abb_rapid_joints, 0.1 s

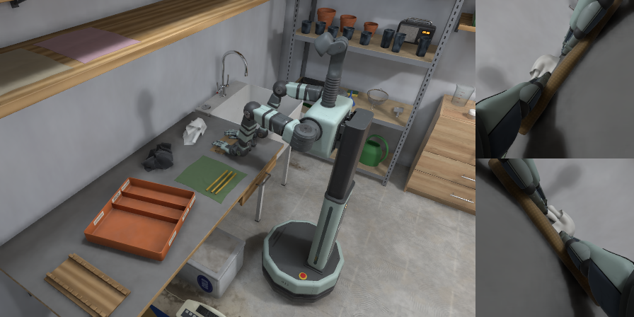R joints 95 -9 11 87 5 55 -5, 586 -60 820, 43 9 -90, 88 18 44, 24, tips 45 87 63, 22 120 82, 4 128 85, -15 121 81. L joints 97 -12 5 89 5 54 1, 583 74 820, 41 -9 -91, -89 18 -42, 24, tips 47 -87 63, 23 -120 81, 4 -127 89, -15 -121 82. Torso joints 789. Base. Camera -305 1377 2039, 41 -67 -62, -84 -54 3
T_ROB_R: MoveAbsJ [95.1,-9.2,10.7,86.8,5.4,55.2,-5.1], vmax, fine, tool0;
T_ROB_R: g_MoveTo 24.4;
T_ROB_R: Set_thumb [44.8,87.3,62.9];
T_ROB_R: Set_index [22.4,120.1,81.9];
T_ROB_R: Set_middle [3.6,128.4,85.4];
T_ROB_R: Set_ring [-15.2,121.3,81.4];
T_ROB_L: MoveAbsJ [96.8,-12.2,5.5,88.7,4.8,54.3,0.8], vmax, fine, tool0;
T_ROB_L: g_MoveTo 23.9;
T_ROB_L: Set_thumb [46.9,-86.8,63.4];
T_ROB_L: Set_index [22.6,-120.0,81.4];
T_ROB_L: Set_middle [3.6,-126.5,88.8];
T_ROB_L: Set_ring [-14.9,-121.5,82.2];
Set_torso [789.3];
Set_base [0.0,0.0,0.0];

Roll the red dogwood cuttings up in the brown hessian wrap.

T_ROB_R: MoveAbsJ [98.6,-8.6,12.1,91.2,6.7,56.2,-4.8], vmax, fine, tool0;
T_ROB_R: g_MoveTo 23.9;
T_ROB_R: Set_thumb [42.8,88.3,62.9];
T_ROB_R: Set_index [22.4,120.3,81.8];
T_ROB_R: Set_middle [3.6,128.5,85.3];
T_ROB_R: Set_ring [-15.2,121.4,81.4];
T_ROB_L: MoveAbsJ [99.7,-9.7,8.5,92.6,4.5,55.4,-2.9], vmax, fine, tool0;
T_ROB_L: g_MoveTo 24.0;
T_ROB_L: Set_thumb [47.6,-86.2,63.9];
T_ROB_L: Set_index [22.5,-119.5,82.2];
T_ROB_L: Set_middle [3.6,-129.2,84.8];
T_ROB_L: Set_ring [-14.7,-121.0,82.3];
Set_torso [787.6];
Set_base [-0.1,0.1,0.0];
